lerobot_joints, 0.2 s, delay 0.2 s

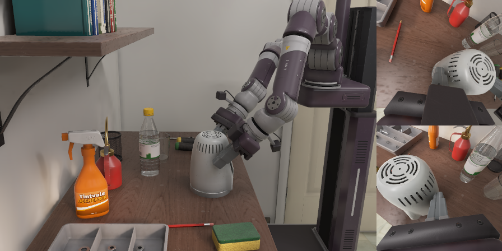R joints -63 93 -14 38 129 -32 58, 463 407 872, 64 35 -69, 61 -78 17, 0. L joints 59 56 10 84 -108 -44 66, 443 541 871, 65 -19 -73, 0 -97 25, 0. Torso joints 709. Camera 529 1469 1246, 0 -96 -28, -100 0 1
{"right_j1.pos": -63.2, "right_j2.pos": 93.0, "right_j3.pos": -14.0, "right_j4.pos": 38.1, "right_j5.pos": 129.3, "right_j6.pos": -32.2, "right_j7.pos": 57.7, "right_grip.pos": 0, "left_j1.pos": 58.9, "left_j2.pos": 56.2, "left_j3.pos": 9.7, "left_j4.pos": 84.0, "left_j5.pos": -108.1, "left_j6.pos": -43.7, "left_j7.pos": 65.7, "left_grip.pos": 0, "t1.pos": 708.7}

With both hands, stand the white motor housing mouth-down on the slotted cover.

{"right_j1.pos": -62.5, "right_j2.pos": 84.0, "right_j3.pos": -11.7, "right_j4.pos": 53.5, "right_j5.pos": 116.9, "right_j6.pos": -25.9, "right_j7.pos": 71.3, "right_grip.pos": 0, "left_j1.pos": 60.5, "left_j2.pos": 56.7, "left_j3.pos": 9.3, "left_j4.pos": 83.5, "left_j5.pos": -110.5, "left_j6.pos": -44.1, "left_j7.pos": 66.8, "left_grip.pos": 1, "t1.pos": 708.7}
